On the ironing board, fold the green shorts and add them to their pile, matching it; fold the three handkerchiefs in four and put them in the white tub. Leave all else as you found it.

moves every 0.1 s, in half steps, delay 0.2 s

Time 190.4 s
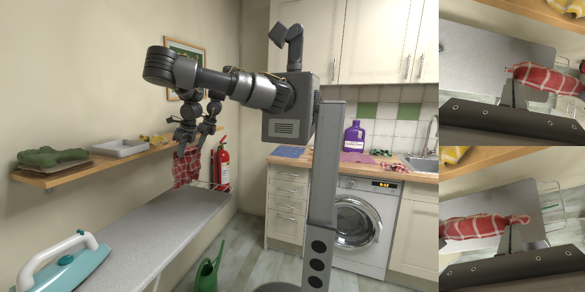C513 R474569540463593509541507591002e516478585 L455569500469592523546493589002e458480432

hold
hold
hold
hold
hold
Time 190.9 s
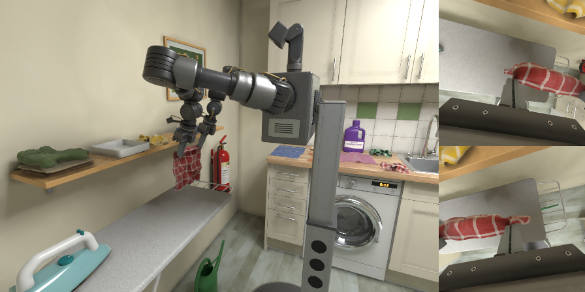C513 R474569540463593509541507591002e516478585 L455569500469592523546493589002e458480432

hold
hold
hold
hold
hold
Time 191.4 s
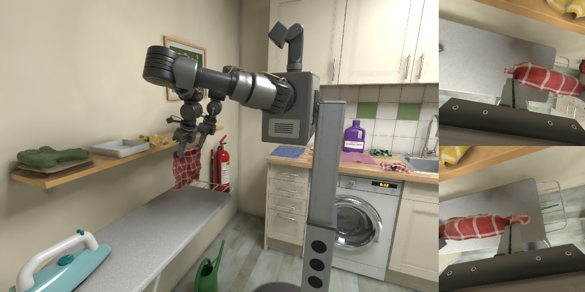C513 R474569540463593509541507591002e516478585 L455569500469592523546493589002e458480432

hold
hold
hold
hold
hold
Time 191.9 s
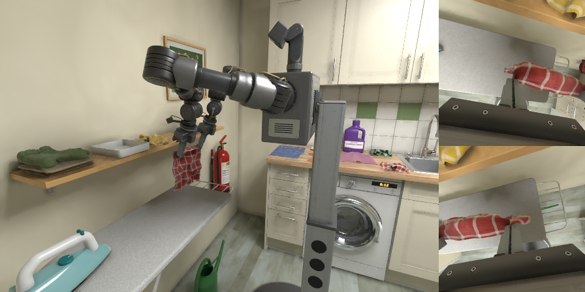C513 R474569540463593509541507591002e516478585 L455569500469592523546493589002e458480432

hold
hold
hold
hold
hold
